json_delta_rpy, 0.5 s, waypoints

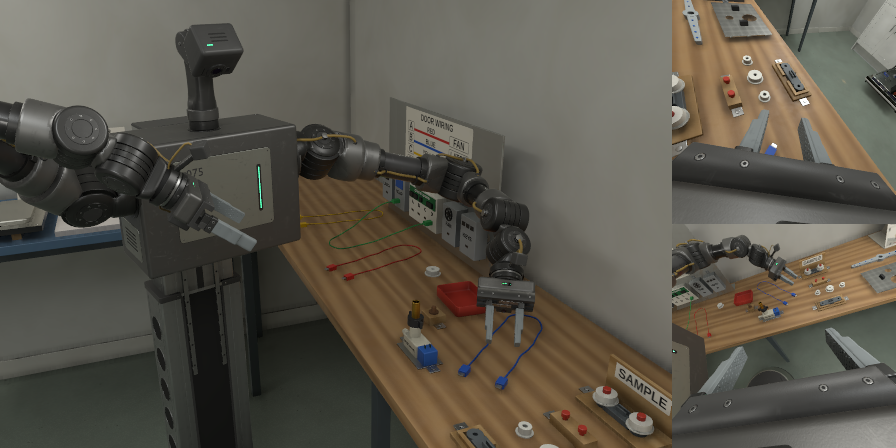R 375 -85 1209, 22 76 -61, 95 -31 -5, 110. L 578 355 941, 53 -62 -57, -76 -65 0, 42. Base. Camera 1249 -493 1568, -77 53 -35, 57 82 -2

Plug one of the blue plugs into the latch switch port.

{"right": {"position": {"x": 0.4, "y": -0.3, "z": -0.2}}, "left": {"position": {"x": -26.2, "y": 58.8, "z": -65.0}, "rotation": {"roll": 0.0, "pitch": -0.2, "yaw": -14.7}}, "base": {"forward": -0.1, "left": 0.0, "turn_left": 0.0}}
